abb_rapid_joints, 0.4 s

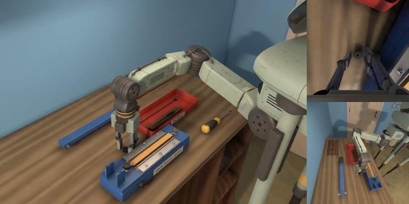R joints -1 99 -84 108 100 -93 -14, 496 390 22, 0 0 -100, -84 -55 0, 36. Torso joints 603. Base. Camera -232 771 793, 68 -46 -57, -53 -84 4
MoveAbsJ [-0.6,99.0,-83.8,107.6,100.5,-93.0,-14.3], vmax, fine, tool0;
g_MoveTo 36.1;
Set_torso [603.4];
Set_base [0.0,0.0,0.0];

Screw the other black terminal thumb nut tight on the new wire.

MoveAbsJ [-0.9,99.0,-84.0,107.3,100.6,-93.3,-14.4], vmax, fine, tool0;
g_MoveTo 0.2;
Set_base [0.2,-0.1,0.0];
